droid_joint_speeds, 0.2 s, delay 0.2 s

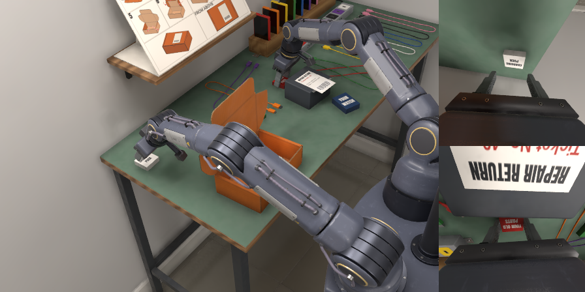R joints 17 58 -16 45 2 56 -25, 659 -462 20, 24 -1 -97, 3 100 0, 49. L joints -6 64 0 50 -23 31 12, 783 114 75, 60 -14 -78, 9 99 -11, 68. Torso joints 512. Base. Camera -90 802 1054, 48 -56 -68, -80 -59 -8

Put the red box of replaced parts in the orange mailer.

[-0.14, -0.31, -0.01, -0.11, -0.06, 0.45, 0.01, 0.58, 0.00, 0.00, 0.00, 0.00, 0.00, 0.00, 0.00, 0.38, 0.000, 0.000, 0.000, 0.00]
